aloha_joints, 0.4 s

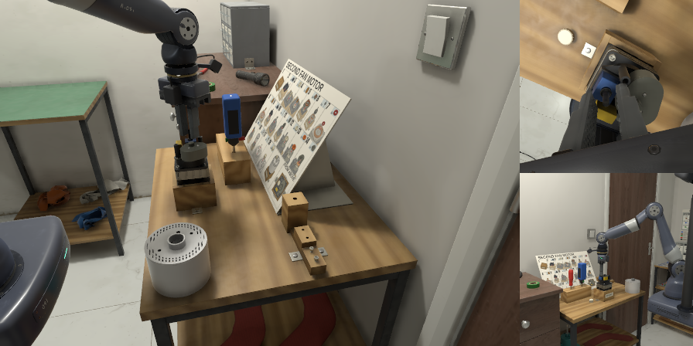R joints -36 32 81 0 66 -8, 438 273 170, 0 1 -100, 69 -73 -1, 22. Torso joints 476. Base. Camera 435 -463 468, 20 85 -50, 97 -23 -1
[-0.620, 0.561, 1.420, 0.008, 1.157, -0.141, 0.20, 0.476, 0.000, 0.000, 0.000]

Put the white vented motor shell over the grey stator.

[-0.620, 0.561, 1.419, 0.008, 1.159, -0.141, 0.38, 0.476, 0.000, 0.000, 0.000]
